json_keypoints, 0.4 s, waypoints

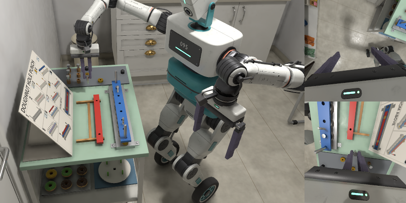R 473 -317 112, 0 -1 -100, 89 -45 0, 17. L 430 449 300, 0 0 -100, 0 -100 0, 128. Base. Camera 998 816 972, -50 -59 -64, -79 61 6
{"right": {"points": [472.7, -316.2, 231.6, 456.1, -308.7, 111.6, 489.0, -325.4, 111.7]}, "left": {"points": [430.2, 449.6, 419.7, 430.1, 375.4, 299.8, 430.0, 523.4, 299.5]}, "base": [0.0, 0.0, 0.000]}

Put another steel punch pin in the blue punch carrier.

{"right": {"points": [402.8, -178.7, 246.7, 388.0, -171.3, 126.7, 417.4, -186.2, 126.7]}, "left": {"points": [430.2, 449.7, 420.3, 430.1, 375.4, 300.5, 430.1, 523.4, 300.2]}, "base": [-0.3, 0.0, 0.000]}
